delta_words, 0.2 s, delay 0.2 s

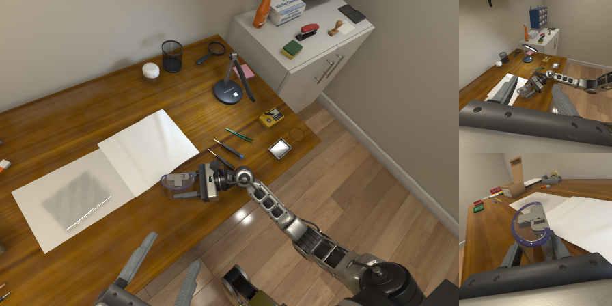R -2 732 245, -94 31 -13, -14 0 99, 49. L 0 395 25, 34 38 86, 85 27 -46, 70. Camera 780, 19 87 45, 98 -22 0

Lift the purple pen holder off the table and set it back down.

R up 9 tipaway 0 close 10 L left 22 down 41 away 52 tipnear 7 cw 8 tipleft 7 close 54
